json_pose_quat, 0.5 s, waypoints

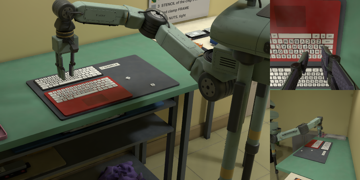R 753 205 111, 1 1 -100, 40 91 1, 28. Base. Camera -258 1358 877, 46 -75 -48, -84 -54 3
{"arm": {"position": [0.753, 0.205, 0.111], "rotation": [0.003, 0.207, 0.978, 0.003], "gripper": 0.028}, "base": [0.000, 0.000, 0.000]}

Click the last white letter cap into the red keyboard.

{"arm": {"position": [0.723, 0.163, 0.162], "rotation": [0.003, 0.207, 0.978, 0.001], "gripper": 0.070}}
